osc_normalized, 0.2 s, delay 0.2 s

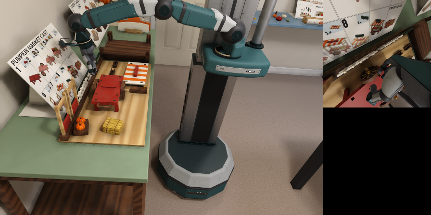R 201 -620 925, 55 35 -76, -79 -9 -61, 24, tips 17 18 107, 17 71 107, 6 44 74. Base. Camera 1096 -311 1501, -77 2 -63, -4 100 8

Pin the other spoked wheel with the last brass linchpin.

[-0.039, 0.129, 0.003, -0.045, -0.083, 0.411, 0.59, 0.004, 0.008, 0.000, -0.002, 0.020, 0.008, 0.000, 0.000, 0.000, 0.000, 0.000, 0.000]
